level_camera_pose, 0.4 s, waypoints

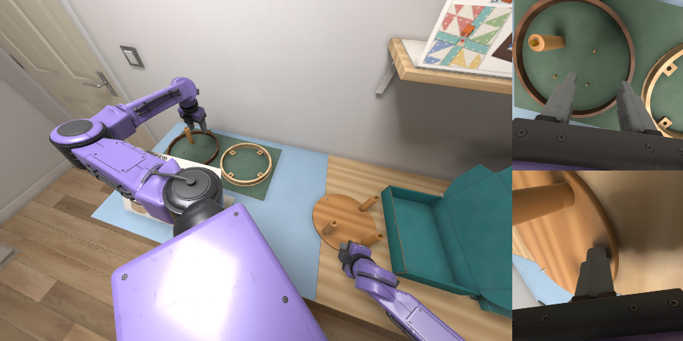R 319 656 142, 17 81 55, -24 58 -78, 0. L -266 519 622, -5 98 18, 95 10 -29, 52. Base. Head 58 54. Camera 1533, 0 80 59, 100 0 0
R580664286517581555476558422000 L433630406495598518595510471052 B500500500 E500500

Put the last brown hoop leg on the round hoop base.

R580665285517582555476557422000 L411635421500600500600500500052
